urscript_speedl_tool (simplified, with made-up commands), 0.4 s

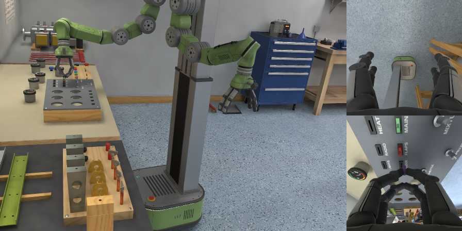R -526 521 1740, 11 94 -32, 96 -1 29, 0, tips 18 -6 145, 18 9 146, -18 4 145, -18 -5 144. L 315 479 1331, 0 100 0, -92 0 -39, 126, tips 18 74 147, 18 -74 147, -18 -74 147, -18 74 147. Base. Camera 647, 3 37 93, 100 -9 0

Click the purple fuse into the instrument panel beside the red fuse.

right: speedl(in_tool([-0.023, -0.017, 0.044, 0.00, 0.00, 0.00]), a=5)
right: rq_move(254)
right: set_thumb([0.000, 0.000, 0.000])
right: set_index([0.000, 0.000, 0.000])
right: set_middle([0.000, 0.000, 0.000])
right: set_ring([0.000, 0.000, 0.000])
left: speedl(in_tool([0.000, 0.000, 0.000, 0.00, 0.00, 0.00]), a=5)
left: rq_move(0)
left: set_thumb([0.000, 0.000, 0.000])
left: set_index([0.000, 0.000, 0.000])
left: set_middle([0.000, 0.000, 0.000])
left: set_ring([0.000, 0.000, 0.000])
set_base([0.000, 0.000, 0.000])
